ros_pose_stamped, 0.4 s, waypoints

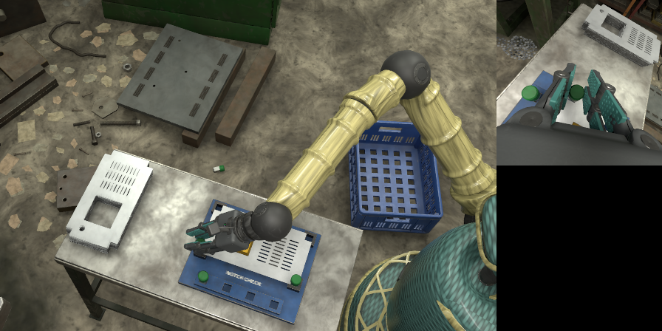R 654 338 706, 62 38 -69, 52 -85 0, 24. Base. Camera 311 658 1927, 26 -40 -88, -81 -58 2
pose: {position: {x: 0.6539, y: 0.3379, z: 0.7057}, orientation: {x: -0.884, y: -0.249, z: -0.382, w: 0.106}}
gripper: {position: 0.0235}
base: {forward: 0.0000, left: 0.0000, turn_left: 0.000}

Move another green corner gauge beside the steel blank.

pose: {position: {x: 0.6540, y: 0.3378, z: 0.6999}, orientation: {x: -0.884, y: -0.249, z: -0.382, w: 0.106}}
gripper: {position: 0.0000}
